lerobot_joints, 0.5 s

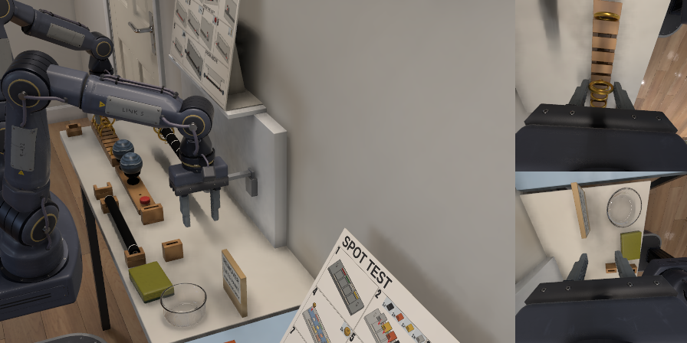R joints -31 11 -58 89 -9 76 -114, 392 -406 180, -1 0 -100, -100 -1 1, 50. L joints -3 4 -24 110 -19 61 79, 354 371 97, 0 0 -100, -100 -1 0, 46. Torso joints 406. Base. Camera 32 -1609 954, 33 82 -47, 92 -38 -2
{"right_j1.pos": -30.9, "right_j2.pos": 10.9, "right_j3.pos": -57.5, "right_j4.pos": 89.5, "right_j5.pos": -9.1, "right_j6.pos": 76.4, "right_j7.pos": -114.5, "right_grip.pos": 46, "left_j1.pos": -3.4, "left_j2.pos": 4.4, "left_j3.pos": -24.1, "left_j4.pos": 109.5, "left_j5.pos": -19.5, "left_j6.pos": 60.5, "left_j7.pos": 78.8, "left_grip.pos": 42, "t1.pos": 405.6, "forward.pos": 0.0, "left.pos": 0.0, "turn_left.pos": 0.0}

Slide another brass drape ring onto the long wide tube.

{"right_j1.pos": -30.9, "right_j2.pos": 11.0, "right_j3.pos": -57.5, "right_j4.pos": 89.4, "right_j5.pos": -9.0, "right_j6.pos": 76.4, "right_j7.pos": -114.5, "right_grip.pos": 46, "left_j1.pos": -13.8, "left_j2.pos": 1.5, "left_j3.pos": -14.1, "left_j4.pos": 105.4, "left_j5.pos": -20.4, "left_j6.pos": 74.3, "left_j7.pos": 96.2, "left_grip.pos": 37, "t1.pos": 405.6, "forward.pos": 0.0, "left.pos": 0.0, "turn_left.pos": 0.0}
